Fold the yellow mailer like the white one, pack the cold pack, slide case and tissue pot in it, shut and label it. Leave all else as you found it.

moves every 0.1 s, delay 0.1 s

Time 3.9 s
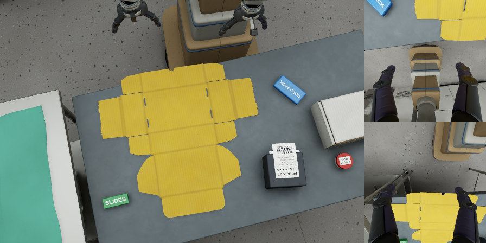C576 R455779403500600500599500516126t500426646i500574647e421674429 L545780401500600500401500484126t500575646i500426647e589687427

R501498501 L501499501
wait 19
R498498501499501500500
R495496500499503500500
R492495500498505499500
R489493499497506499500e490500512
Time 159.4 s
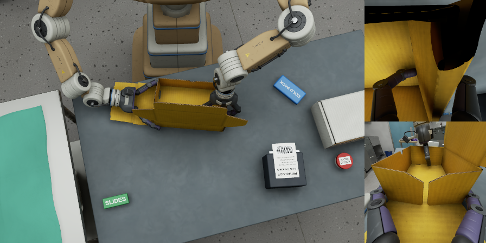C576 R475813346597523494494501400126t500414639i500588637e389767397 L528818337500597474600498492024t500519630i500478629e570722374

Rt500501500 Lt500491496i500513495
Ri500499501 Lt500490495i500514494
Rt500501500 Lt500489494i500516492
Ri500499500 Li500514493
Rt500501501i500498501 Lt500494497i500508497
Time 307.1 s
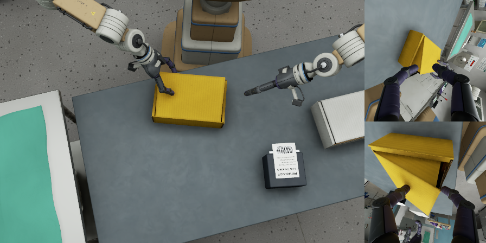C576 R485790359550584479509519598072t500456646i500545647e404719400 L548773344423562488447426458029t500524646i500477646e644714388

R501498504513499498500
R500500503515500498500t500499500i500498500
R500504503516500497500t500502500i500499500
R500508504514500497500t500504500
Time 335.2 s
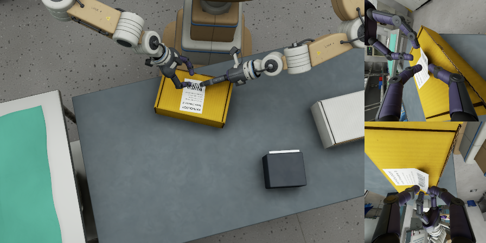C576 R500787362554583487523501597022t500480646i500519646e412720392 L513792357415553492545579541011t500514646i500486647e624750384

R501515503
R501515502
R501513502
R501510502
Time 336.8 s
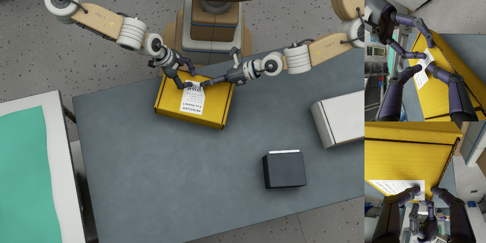C576 R501796363555582486523502597020t500482645i500519646e413726392 L513792357415553492545579541010t500513645i500486647e624750384

Rt500497502 L501499501500500499500
L502499500499500497500
R500508504t500496503 L502499500499500496500
Rt500495503 L502499500499500495500
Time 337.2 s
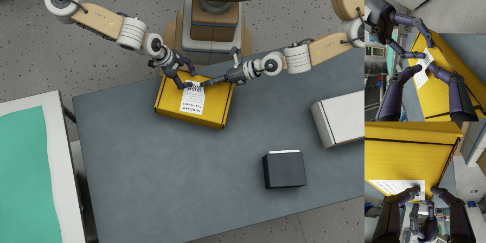C576 R501796363555582485523502597020t500482645i500519646e413726393 L514792357417555491547578541012t500515646i500486647e624749383

L503499500498500494500
L503498500498500494500
Rt500495503 L504498500499500494500
L504498500499500494500
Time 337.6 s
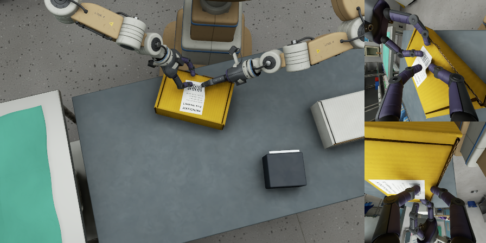C576 R501796363555582485523502597020t500482646i500519646e413726393 L515792357422561490554575539012t500515646i500486647e622746381

Rt500494503 L504498500498500494500
L504498500498500494500
L503498500499500496500
hold
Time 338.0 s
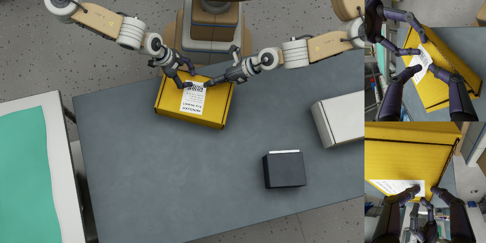C576 R501796363555582485523502597020t500482646i500519646e413726393 L517792357427567489559571538012t500515646i500486647e621743379

Rt500493502
hold
hold
Rt500493503 L508493499t500511500i500488500
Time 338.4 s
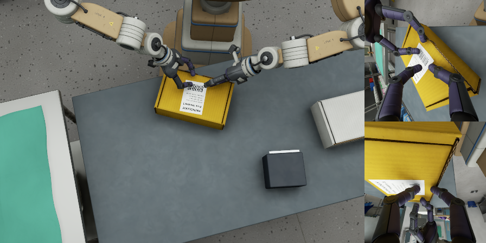C576 R501796363555582485523502597021t500481646i500519646e413726393 L517792357428568489560570538012t500515646i500486647e621742379

R500507502 L517487497t500523500i500477500
R500503502 L527482495t500522500i500478500
R501498501503501501500 L534479495e528481508
R504494496502502500500 L538477496
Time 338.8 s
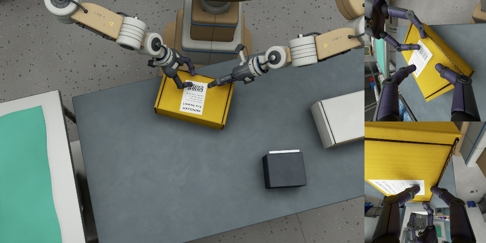C576 R501796364555582486523502597021t500481646i500519646e413726392 L524787355428568489560570538048t500533647i500469647e626739380

R508490489501502500500 L541476498i500497500
R514490483t500502499 L544475498
R518492479t500505498 L544476498
R518497481t500505498 L535480499
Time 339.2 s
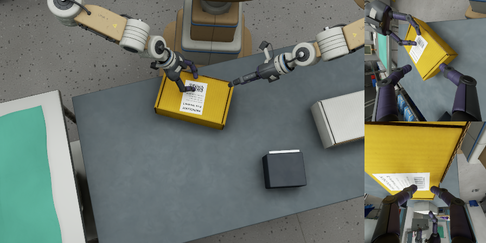C576 R504793359554583486525500597027t500475648i500519646e417724389 L541778353428568488560571538059t500538646i500462647e640731387

R514501486 L522486499
R508505492t500502499 L511493500
R502508498
R500508500
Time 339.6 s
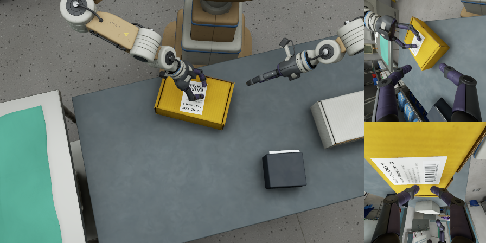C576 R511793352554583487525500597022t500480646i500519646e424724385 L552772353427568489560571538059t500538646i500462647e648727392

R500507501
hold
R500503502i500500501
R499499502
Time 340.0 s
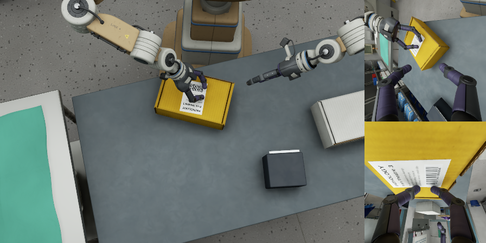C576 R511795352554583485525501597021t500482645i500519646e425726385 L552772353428568489560570538059t500538646i500462647e648727392

R497495503t500502500i500495499
R489493504t500506499i500491497
R483495505t500499501i500501500e487494506
R485501505t500497501
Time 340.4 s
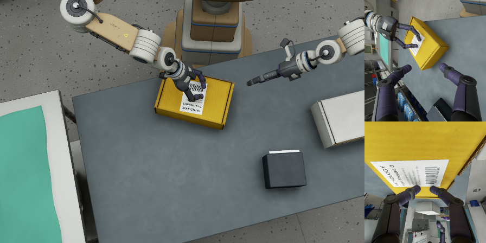C576 R509794352554583486525500597015t500483645i500515646e423725386 L552772352427568489560570538059t500538646i500462647e648727392

R492506503
R497506502
R499504501
R499503502
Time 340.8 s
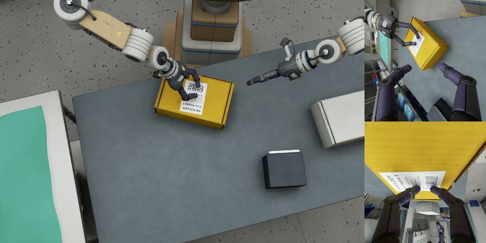C576 R505795353554583486525500597020t500482646i500519647e420725388 L552772353428568489560570538059t500538646i500462647e648727392

R498501501t500498501
R497497499
R496493494t500497501 L499498501
R494493482
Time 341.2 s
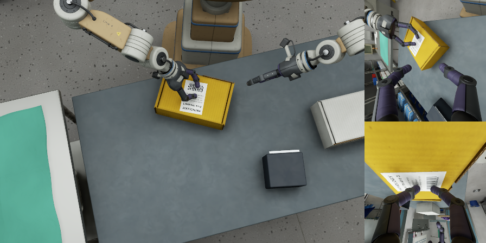C576 R504795352554583486525500597021t500481646i500519647e420724388 L552772352428568489560570538059t500538646i500462647e648727392

R493497473t500499500
R494502479t500501500
R497506490
R499506497
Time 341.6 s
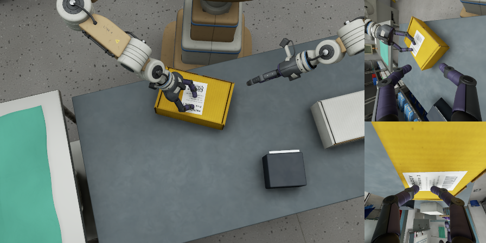C576 R502795343554583486525500597020t500482646i500519647e422724386 L552772352428568489560570538059t500538646i500462647e648727392

R500505501
R500504502t500497501
R500502502t500496501
R499498503
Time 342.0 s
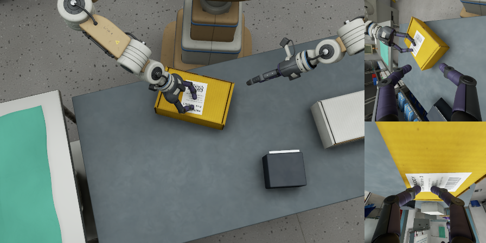C576 R502795342554583485525501597019t500483645i500519647e422724386 L552772353428568489560570538059t500538646i500462647e648727392

R499494503t500495502
R499494502
Rt500500501
Rt500502500
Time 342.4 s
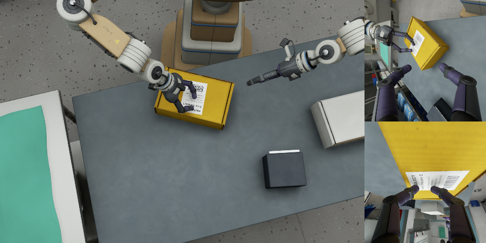C576 R502794343554583486525500597024t500478647i500519647e422723386 L552772352428568489560570538059t500538646i500462647e648727392

Rt500502499
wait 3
L499499501
hold
L499499502
hold
hold
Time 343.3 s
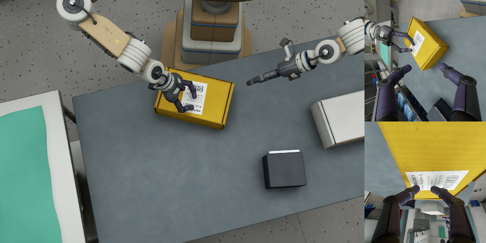C576 R502794343554583486525500597022t500481646i500519647e422723386 L552772353428568489560570538059t500538646i500462647e648727392

R497492503t500488500i500512500
R493485506t500481500i500519500
R485479510
R478476514
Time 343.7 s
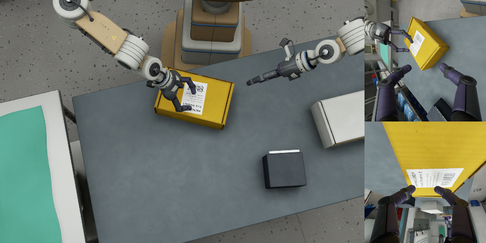C576 R500790344554583486525500597047t500467646i500531647e420721387 L552772353427568489560570538059t500538646i500462647e648727392

R470475519 L499499501
R463476523
R459477526
R459476526e467486532
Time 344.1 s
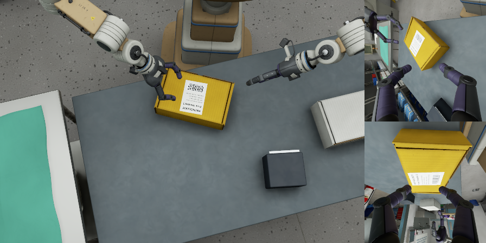C576 R486780352554583485525501597059t500462646i500538647e408716396 L552772353427568489560570538059t500538646i500462647e648727392

R458476526e470486535
R460477525
R466482522
R475486516
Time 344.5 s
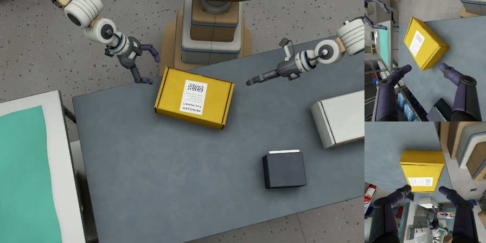C576 R469770362554583485525501597059t500462646i500538647e395711411 L552772353428568489560570538059t500538646i500462647e647727392

R487492509
hold
R501498501
hold
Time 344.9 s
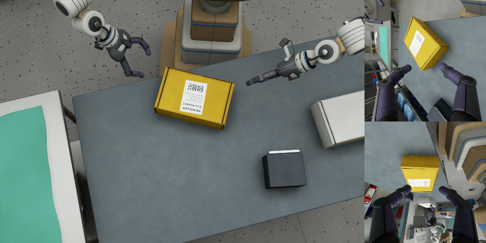C576 R464768365554583486525500597059t500462646i500538647e391710418 L552772352428568489560570538059t500538646i500462647e647727392

hold
hold
hold
hold
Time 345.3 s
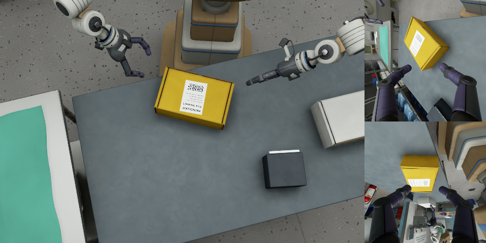C576 R464768365554583486525500597059t500462646i500538647e391710418 L552772353428568489560570538059t500538646i500462647e647727392

hold
hold
hold
hold
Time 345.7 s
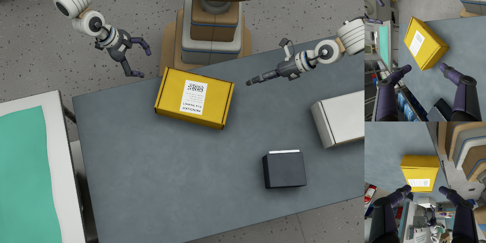C576 R464768365554583486525500597059t500462646i500538647e391710418 L552772353428568489560570538059t500538646i500462647e647727392

done
